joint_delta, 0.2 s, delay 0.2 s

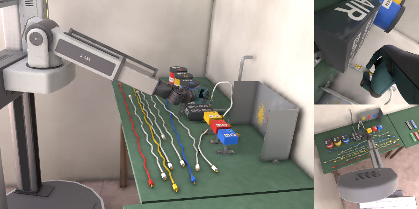R joints -6 67 148 -81 41 -13, 798 196 892, 96 15 -24, -15 99 0, 0, tips 16 36 105, 19 57 104, 7 33 70, -8 29 64, -17 31 57. Torso joints 696. Base. Camera 701 -1433 1518, -10 92 -38, 99 13 5

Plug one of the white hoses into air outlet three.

R498489506514500483500t501508495i502491494m500500500r499500498l500500501
